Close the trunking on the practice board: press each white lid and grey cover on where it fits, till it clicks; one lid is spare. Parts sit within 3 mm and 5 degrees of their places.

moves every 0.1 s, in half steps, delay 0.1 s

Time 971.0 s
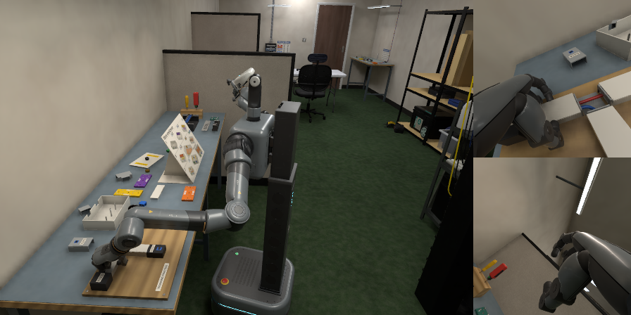C525 R497606762472546584462414534031t517514608i527579610m506544575r487540567e580664683 L397695444499597525600499509021t517480607i526430609m506455563r486457556e504659466

L498502498500500500500
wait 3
L500502500500500500500
hold
hold
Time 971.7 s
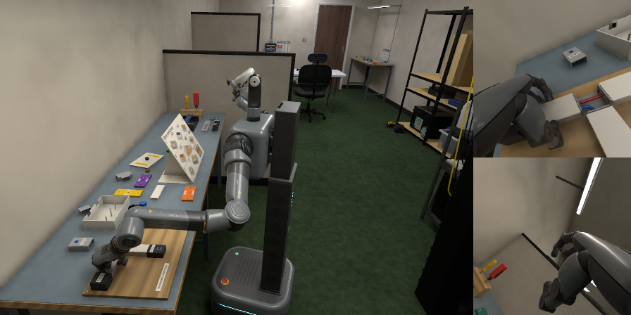C525 R497606762472546584462414534031t517514608i527579610m506544575r487540567e580663683 L397695444499597525600499509020t517480608i526430609m506455563r486457556e504658466

hold
Lt502481494i499516492
Lt501492498i500507497
Lt500501500i500500501
Li500499500
L498502498t500502500i500498500
Lt500503500i500498500
Lt500506502i501494500m500500501r500500501
Lt500510506i501491504m500501505r500501505
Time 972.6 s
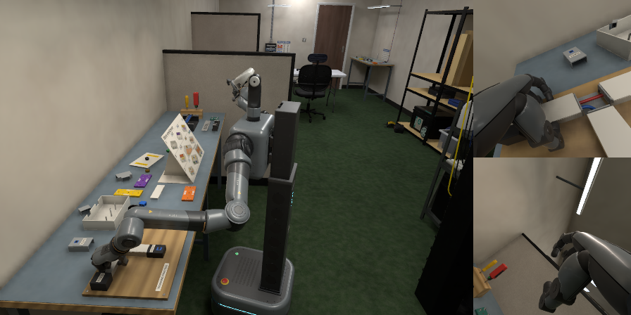C525 R497606762472546584462414534031t517514608i527579610m506544575r487540567e580664683 L397695444499597525600499509025t517483608i526427609m506455563r486457556e504658466

Lt500507506m500500506r500503506
Lt500503503i500496504m500500506r500501505
L500498500t500499500m500500506r500500503
L498482498m500500505r500500504
